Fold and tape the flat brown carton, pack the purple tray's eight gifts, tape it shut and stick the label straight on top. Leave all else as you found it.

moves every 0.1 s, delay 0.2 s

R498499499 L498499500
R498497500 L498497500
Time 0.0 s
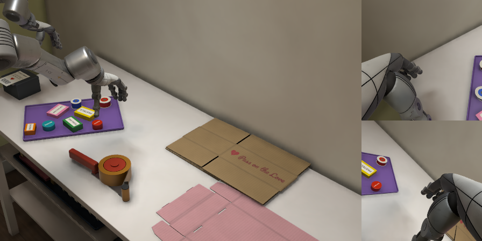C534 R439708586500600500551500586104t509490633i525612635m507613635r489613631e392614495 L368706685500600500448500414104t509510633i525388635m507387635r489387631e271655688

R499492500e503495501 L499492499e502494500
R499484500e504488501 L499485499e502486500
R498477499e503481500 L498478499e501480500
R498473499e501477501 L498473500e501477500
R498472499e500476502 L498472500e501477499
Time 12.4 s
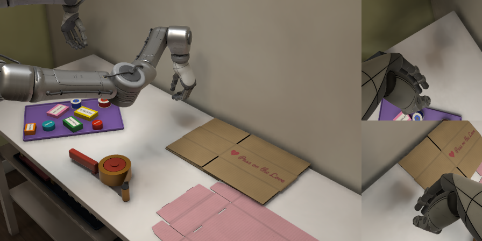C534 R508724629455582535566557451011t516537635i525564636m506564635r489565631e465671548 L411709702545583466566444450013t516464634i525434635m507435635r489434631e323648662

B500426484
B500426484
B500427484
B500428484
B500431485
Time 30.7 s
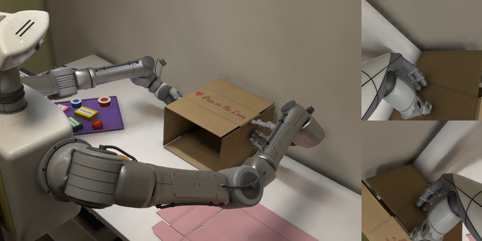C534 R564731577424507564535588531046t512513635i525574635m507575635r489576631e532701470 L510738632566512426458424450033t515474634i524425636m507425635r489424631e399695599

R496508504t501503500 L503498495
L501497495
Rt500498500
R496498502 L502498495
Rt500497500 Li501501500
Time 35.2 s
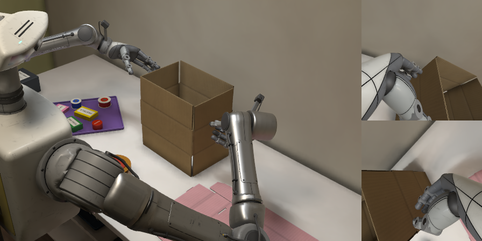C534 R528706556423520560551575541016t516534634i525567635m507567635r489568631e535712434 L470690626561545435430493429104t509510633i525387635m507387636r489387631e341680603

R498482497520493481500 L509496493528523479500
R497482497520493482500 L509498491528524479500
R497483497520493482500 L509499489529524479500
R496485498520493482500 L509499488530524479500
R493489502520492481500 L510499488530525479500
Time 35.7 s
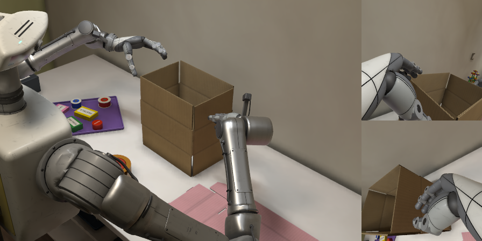C534 R527698555423527558564534569016t516534634i525567635m507567635r489568631e532716429 L474688622555557439418551473104t509510633i525387635m507387636r489387631e356698600

R491494506518493482500 L509500489528524480500
R493498506512495489500 L506500492519516487500
R496499502505498496500
hold
L499498499500500500500
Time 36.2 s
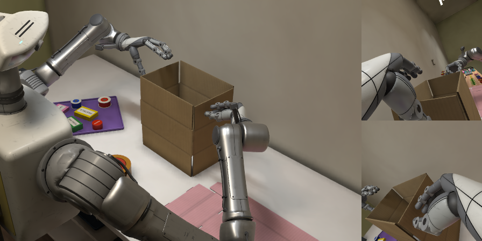C534 R524695557424531557560500580016t516534634i525567635m507567635r489568631e529719429 L478688618554564446435573521104t509510633i525387635m507387636r489387631e373701600

hold
hold
hold
hold
L499499498
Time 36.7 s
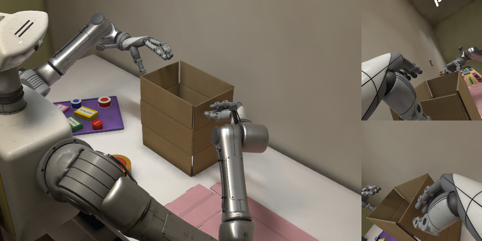C534 R524695557424531557560500580016t516534634i525567635m507567635r489568631e529719429 L478688618554564446435573522104t509510633i525387635m507387636r489387631e373701600

R500499498
hold
R500499499 L500499499
hold
hold
Li500499500
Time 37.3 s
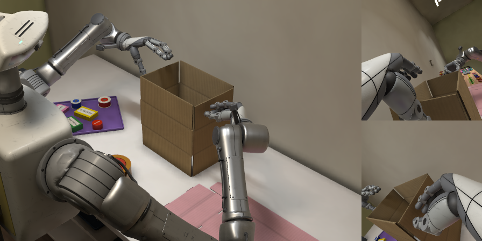C534 R524695557424531557560500580016t516534634i525567635m507567635r489568631e529719429 L478688618554564446435573522104t509510633i525387635m507387636r489387631e373701600

Lt499507498i500491496m500495497r500498499
Lt498516493i500481489m500485491r500490495
Lt497524486i500476483m500476483r500484490
Lt498522485i500477482m500477482r500476482
Lt499514488i500487486m500487488r500479482
Li500493491m500492492
hold
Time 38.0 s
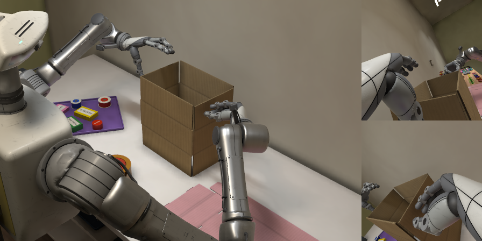C534 R524695557424531557560500580016t516534634i525567635m507567635r489568631e529719429 L478688618554564446435573522104t507523626i525362618m507362618r489366617e373701600

hold
hold
R511499508501503500500 L514499499500502500500t500499500i500501501m500501501r500503503
R521499516501505500500 L529498500500503500500t500497503i500502502
R518500513500504500500 L537499500500504501500t500501500r500501501
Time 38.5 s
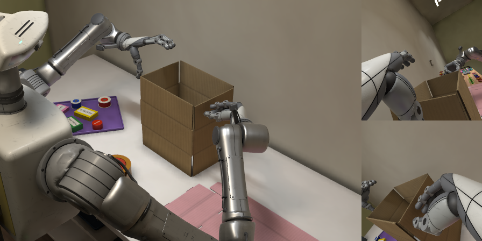C534 R524695557425531558561500579016t516534634i525567635m507567635r489568631e529719430 L478688618554564446435573522104t506539615i525358612m507357612r489357609e375701600

R506500505 L536499499501503501500t500501499i500502502m500503502r500501501e539483503
R491497508 L529499489502502501500e526488501
R481496516 L522500480504500503500e514496499
R477499521 L517504478509499507500
R478502521 L517509479513499511500
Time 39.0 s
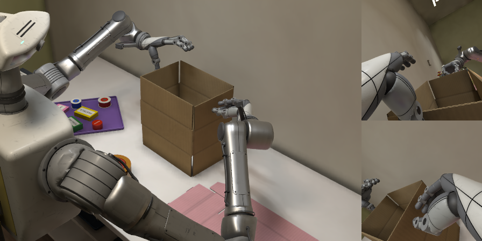C534 R527694565427531561564500577016t516534634i525567635m507567635r489568631e529720437 L496689615549567444435571527104t506538615i525360615m507360615r489360612e390695601

R481505519 L517513479516500513500
R484509516 L518517479517500514500
R486512513 L517520480517500515500
R488515511m500501501 L516524481517500514500t500498501
R490518509 L514526484516500514500
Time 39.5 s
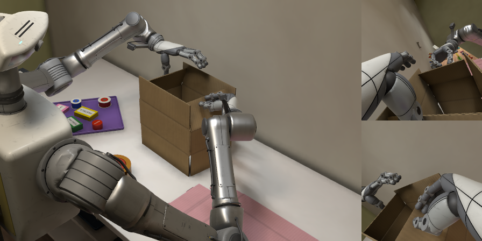C534 R520697574428531562565500576016t516534634i525567635m506567635r489566630e524723446 L504696606532587463422546541104t506540614i525361615m507361615r489360612e395689602

R491519507 L511528486515500513500t500498502
R493518504r499502502 L509528489514500512500
R495516503r499502502 L507528492513500511500t500497502
R496515503r498502503 L506526494510500509500
R497510501499500500500r498502503 L505523496507501506500
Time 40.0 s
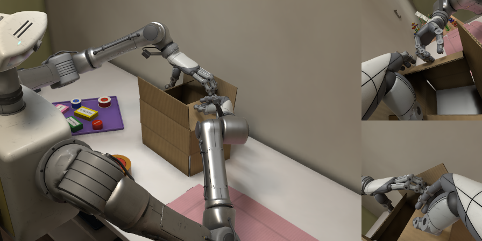C534 R517702577428531562565498576017t516534634i525567635m506567635r490567630e521726447 L508710601505600494414508550104t506540614i525361615m507361615r489360612e403684602

R501490491501501492500 L503520497t500496503i500502501
R504468480503502484500r498501502 L502520497500501502500t499493505i500505503m499504503
R501450477506503479500r499499500 Lt499488508i500507505m499506504
R489448480506503477500r500499499 Lt498486510i500509506m499507505
R472460487506503476500r500499498 Lt498485510
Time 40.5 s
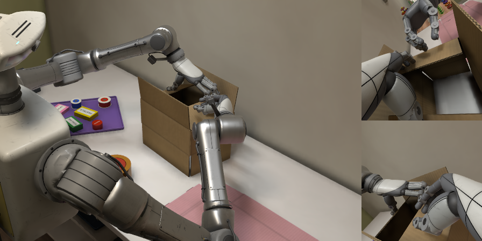C534 R517692571438542566565481573017t516534634i525567635m506567635r488569633e524724444 L509712601502600502414501551104t506540614i524361614m507358612r488359610e405683601

R458475492506503476500 Lt498485510
R448490494506502476500 Lt498486510m500506504
R443499496506502477500 Lt498486509i500508504
R442506498506502477500 Lt498486509i500507504
R446511501506502478500 Lt498487509
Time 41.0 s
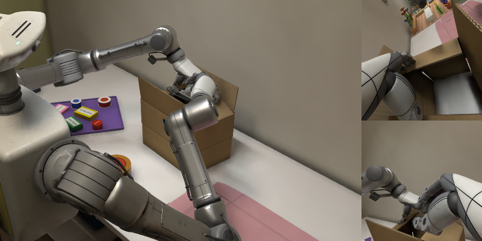C534 R499681566462556573555450567017t516534634i525567635m506567635r488568631e518728451 L509712601502600501414501551104t506540614i524361615m506358613r488359611e405683601

R462525509504501486500 Lt498486509
R480536515 Lt498486510i500508505
R493528512 Lt498486510
Lt498486510
Lt498486510
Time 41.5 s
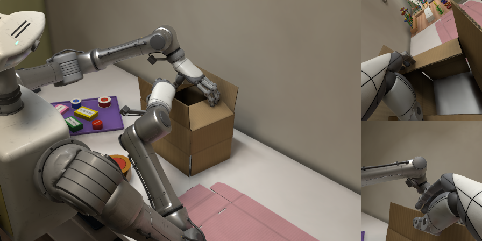C534 R479692571479559578542433562017t516534634i525567635m506567635r488568631e502739454 L509712601502600501414501551104t506540614i524362615m506358613r488359611e405683601

Lt498486510
Lt498486510
R502500500 Lt498486510
R503500500 Lt498486510
R505501501 Lt498486510
Lt498486510
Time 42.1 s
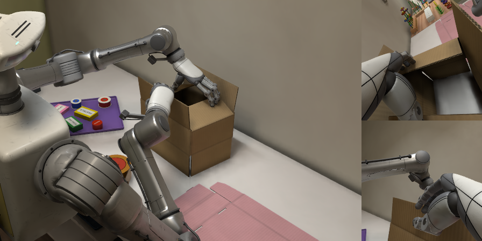C534 R479693571478559578542434562017t516534634i525567635m506567635r488568631e502739454 L509712601502600501414501551104t506540614i524362615m506358613r488359611e405683601

Lt498486510
Lt498486510
Lt498486510
Lt498486510
R500502501502502499500 L500513497t498486510
R498504502504504498500 L500506497t498486510
R501503504502504499500 L500504497t498486509
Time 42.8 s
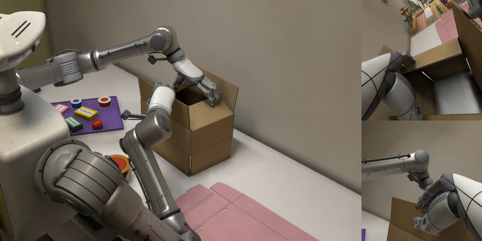C534 R479693571479559578542433562017t516534634i525567635m506567635r488568631e501739454 L509712601502600501414501551104t506540614i524362615m506358613r488360611e405683601

R507498506499502501500e505494507 Lt498487508i500506504
R510495507497500502500e514489509 L499505498t498489507i500504503
R510496506497500502500e512490508 L500508498t499493504i500502501
R507498505 L499511498t499496503i499500500m499501501
R504500503r500502501 L498514498t499498501i500499499m500499500
